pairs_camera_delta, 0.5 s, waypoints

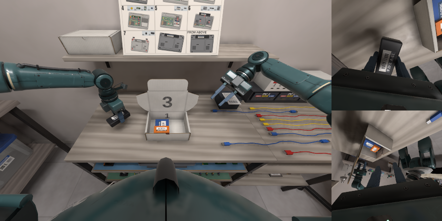R 227 -46 487, -67 71 23, 66 71 -25, 34. L -233 34 551, 0 71 70, 75 47 -47, 46. Base. Head 0 45. Camera 1318, 0 -71 -71

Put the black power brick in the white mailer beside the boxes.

R: position x=-17 y=-28 z=+11 rotation rx=-16.9 ry=+0.3 rz=+24.5 | L: position x=+191 y=-10 z=-3 rotation rx=-0.3 ry=-22.2 rz=-21.5 grip=-7 | head pan=+0.1 tilt=+0.0
